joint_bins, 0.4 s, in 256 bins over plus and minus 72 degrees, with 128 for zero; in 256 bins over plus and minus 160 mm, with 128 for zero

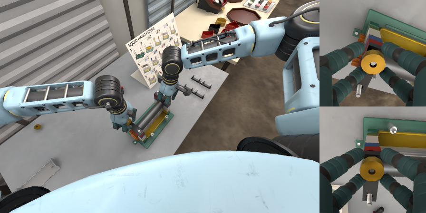R joints 102 37 -117 114 91 -68 -59, 406 -114 185, 0 0 -100, -70 72 0, 18, tips 19 -17 131, 19 17 131, -19 17 131, -19 -17 131. L joints 80 39 -95 128 -104 85 61, 328 81 186, 0 0 -100, 87 -50 1, 18, tips 19 17 131, 19 -17 131, -19 -17 131, -19 17 131. Torso joints 843. Base. Camera 117 -14 674, 46 -10 -88, -21 -98 0

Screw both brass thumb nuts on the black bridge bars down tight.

127 128 129 127 129 127 40 28 128 133 128 128 125 128 128 125 128 128 132 128 123 128 133 128 126 132 214 30 128 125 128 128 132 128 128 132 128 128 124 128 127 128 128 128
